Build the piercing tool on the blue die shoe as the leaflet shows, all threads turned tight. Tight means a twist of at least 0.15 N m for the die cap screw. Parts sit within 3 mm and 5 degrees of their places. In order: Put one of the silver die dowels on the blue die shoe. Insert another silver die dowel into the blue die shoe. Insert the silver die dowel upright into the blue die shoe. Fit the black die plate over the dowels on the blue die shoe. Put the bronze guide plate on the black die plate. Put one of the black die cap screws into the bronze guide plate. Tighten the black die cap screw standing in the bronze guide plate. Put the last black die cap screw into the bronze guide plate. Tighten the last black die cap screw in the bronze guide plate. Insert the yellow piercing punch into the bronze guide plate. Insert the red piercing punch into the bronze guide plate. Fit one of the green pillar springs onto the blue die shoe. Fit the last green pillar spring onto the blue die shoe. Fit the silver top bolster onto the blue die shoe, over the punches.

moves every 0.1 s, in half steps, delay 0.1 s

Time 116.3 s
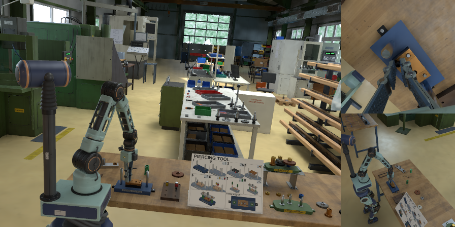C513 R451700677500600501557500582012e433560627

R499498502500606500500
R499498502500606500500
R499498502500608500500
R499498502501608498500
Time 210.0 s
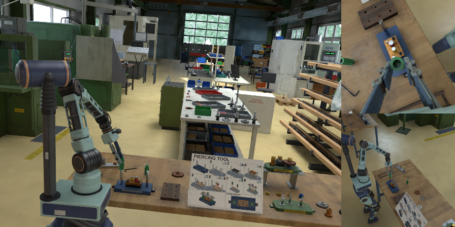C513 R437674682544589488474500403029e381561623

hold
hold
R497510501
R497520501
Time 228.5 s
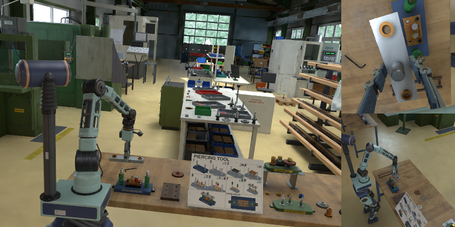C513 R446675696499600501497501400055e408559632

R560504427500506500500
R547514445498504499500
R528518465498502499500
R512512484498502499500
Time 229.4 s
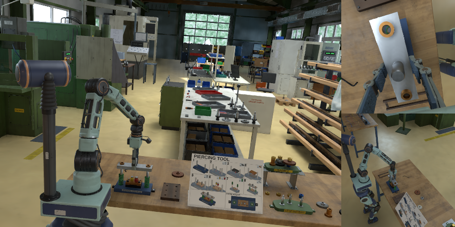C513 R459679681499600501492501400055e414557627

R499500497
R499502497
R499502497
R498504499
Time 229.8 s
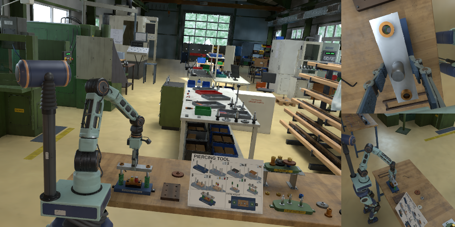C513 R459680681499600501492501400055e414557627

R498504499
R498506499
R501506498
R500506500
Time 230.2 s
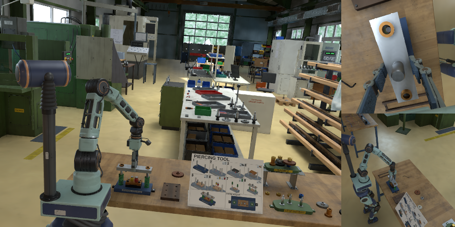C513 R459682681499600501492501400055e414558628

R500504500
R500504500
R500506500
R500506500
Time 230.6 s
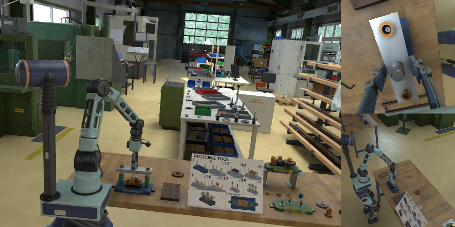C513 R459684681499600501492501400055e414558630

R500506500
R500504500
R500504500
R500506500
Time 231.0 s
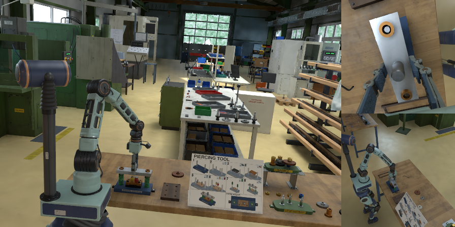C513 R459687681499600501492501400055e414559632

R498506499
R498506499
R500506500
R500506500
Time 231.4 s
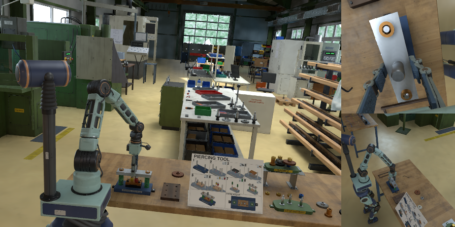C513 R459689681499600501492501400055e414560633

R500504500
R500504500
R500504500
R500506500
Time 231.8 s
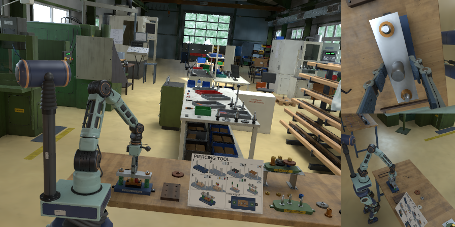C513 R459691681499600501492501400055e415561635

R500496500500500500500
hold
hold
hold
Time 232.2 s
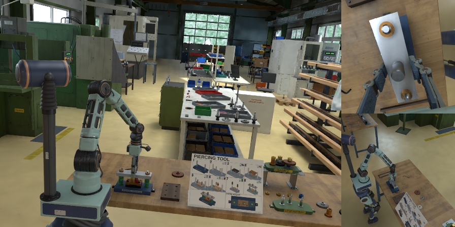C513 R459691681499600501492500400055e415561635

hold
hold
R500500500500500500512
hold
hold
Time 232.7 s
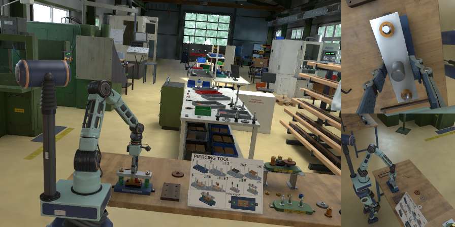C513 R459691681499600501492501400062e415561635

hold
R498500499500500500506
R498480499
R500452500500500500511
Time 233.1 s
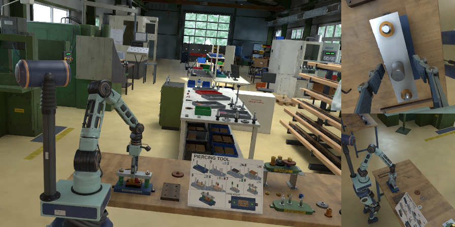C513 R459691681499600501492501400073e415561635

R501424498
R500408500500500500511
R502412501
R500430500
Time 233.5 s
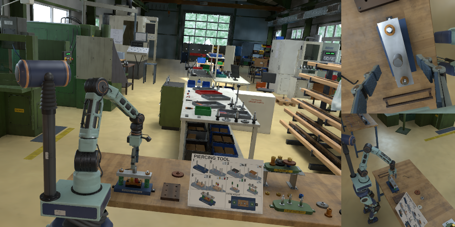C513 R459673681499600501492501400090e414556624

R500460500
R500484500
hold
hold
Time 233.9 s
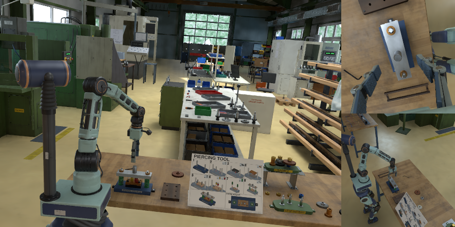C513 R459666680499600501492501400090e414554618

hold
hold
hold
hold
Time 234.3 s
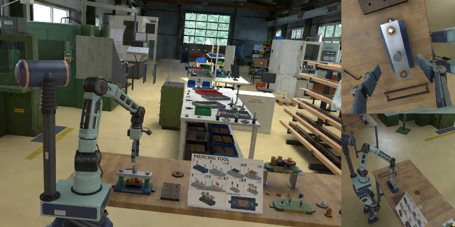C513 R459666680499600501492501400090e414554618

hold
hold
hold
hold
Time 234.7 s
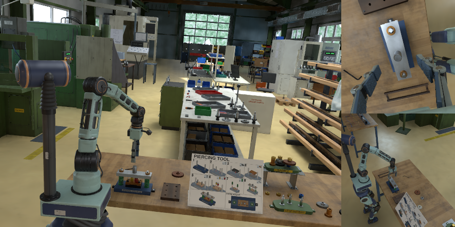C513 R459666680499600501492501400090e414554618

done
